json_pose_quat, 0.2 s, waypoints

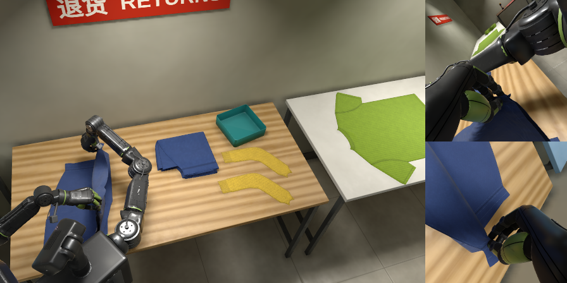R 566 -445 141, 2 -47 -88, 49 78 -40, 0, tips 18 45 122, 22 60 126, 5 56 125, -12 52 122, -28 54 109. L 234 -206 242, -19 -32 -93, 47 80 -37, 0, tips 15 -47 121, 24 -57 126, 3 -55 125, -13 -51 122, -28 -53 109. Base. Camera -587 133 1673, 39 -51 -77, -74 -67 8
{"right": {"position": [0.566, -0.445, 0.141], "rotation": [0.071, 0.241, 0.940, -0.232], "gripper": 0.000, "thumb": [0.018, 0.045, 0.122], "index": [0.022, 0.060, 0.126], "middle": [0.005, 0.056, 0.125], "ring": [-0.012, 0.052, 0.122], "little": [-0.028, 0.054, 0.109]}, "left": {"position": [0.234, -0.206, 0.242], "rotation": [0.050, -0.258, -0.948, 0.182], "gripper": 0.000, "thumb": [0.015, -0.047, 0.121], "index": [0.024, -0.057, 0.126], "middle": [0.003, -0.055, 0.125], "ring": [-0.013, -0.051, 0.122], "little": [-0.028, -0.053, 0.109]}, "base": [0.000, 0.000, 0.000]}

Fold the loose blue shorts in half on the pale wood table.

{"right": {"position": [0.562, -0.451, 0.143], "rotation": [0.070, 0.245, 0.942, -0.220], "thumb": [0.019, 0.069, 0.109], "index": [0.020, 0.042, 0.118], "middle": [0.005, 0.048, 0.121]}, "left": {"position": [0.228, -0.216, 0.245], "rotation": [0.047, -0.259, -0.949, 0.172], "thumb": [0.019, -0.069, 0.109], "index": [0.020, -0.040, 0.118], "middle": [0.004, -0.048, 0.121], "ring": [-0.013, -0.052, 0.122]}}
